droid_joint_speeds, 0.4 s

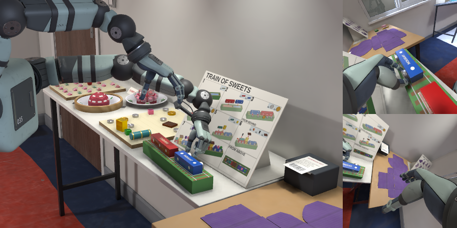R joints 152 11 49 88 55 -26 -14, 551 -89 328, 0 0 -100, 100 0 0, 81, tips 13 -10 103, 18 89 104, 3 90 105, -11 90 102. L joints 96 22 47 42 8 -67 -61, 608 147 66, -43 -31 -85, -60 80 1, 13, tips 11 -22 105, 13 -58 105, 6 -36 57, -8 -35 50. Torso joints 625. Base. Camera 729 -1238 685, -12 94 -33, 99 13 1

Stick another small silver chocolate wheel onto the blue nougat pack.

[0.00, 0.00, 0.00, 0.00, 0.00, 0.00, 0.00, 0.00, 0.000, 0.000, 0.000, 0.000, 0.000, 0.000, 0.000, 0.000, 0.000, 0.000, 0.000, 0.000, 0.01, 0.01, 0.00, 0.03, 0.00, 0.02, 0.00, 1.00, 0.004, 0.000, 0.000, 0.000, 0.000, 0.000, 0.000, 0.000, 0.000, 0.000, 0.000, 0.000, 0.000, 0.000, 0.000, 0.000]
